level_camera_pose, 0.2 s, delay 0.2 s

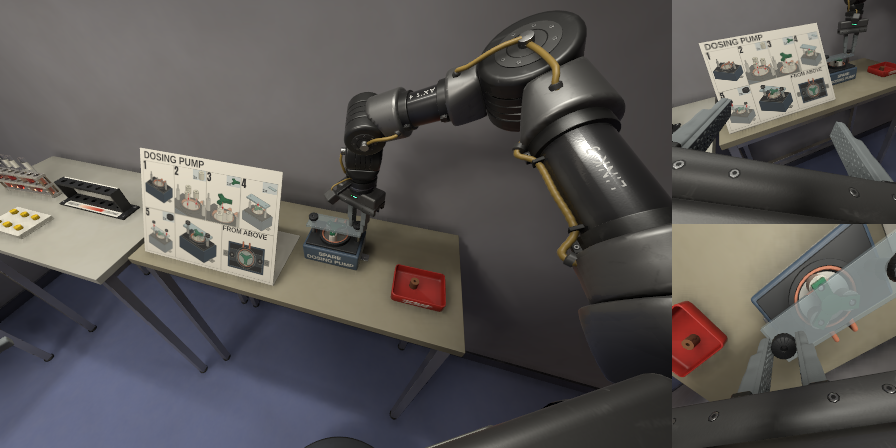R 58 477 492, 0 100 0, -76 0 65, 25. L -549 384 190, 59 15 79, 73 34 -60, 110. Head -14 44. Camera 1467, 0 70 72, 100 0 0
R514619373500600500424500565025 L363596297559515579573534440110 E500500

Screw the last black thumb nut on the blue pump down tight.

R514619373500600500430500572013 L363596297559515580573534440110
